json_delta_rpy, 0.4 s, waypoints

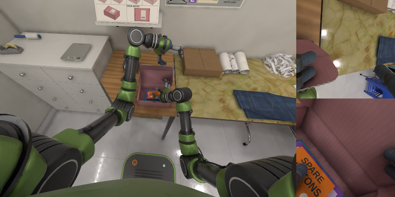R 585 -28 834, 85 30 -44, 53 -57 63, 104, tips 0 -62 146, 12 58 146, -12 61 146. L 624 -83 1035, 18 -57 -80, 0 -81 59, 80, tips 0 49 146, 12 -47 147, -12 -49 147. Base. Camera 100 5 1430, 55 5 -84, 9 -100 0

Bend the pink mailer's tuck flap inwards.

{"right": {"position": {"x": 0.2, "y": 1.4, "z": -15.6}, "rotation": {"roll": -2.5, "pitch": 1.5, "yaw": 1.1}, "grip": 1.00, "thumb": {"thumb_x": 0.0, "thumb_y": -30.7, "thumb_z": -12.8}, "index": {"index_x": 0.0, "index_y": 4.1, "index_z": 0.8}, "middle": {"middle_x": 0.0, "middle_y": 0.1, "middle_z": -0.1}}, "left": {"position": {"x": -34.3, "y": -0.8, "z": -26.7}, "rotation": {"roll": -1.2, "pitch": -11.7, "yaw": 9.3}, "thumb": {"thumb_x": 0.0, "thumb_y": -0.3, "thumb_z": 0.0}, "index": {"index_x": 0.0, "index_y": -0.3, "index_z": 0.0}, "middle": {"middle_x": 0.0, "middle_y": 1.0, "middle_z": 0.1}}, "base": {"forward": 0.0, "left": -0.1, "turn_left": 0.0}}
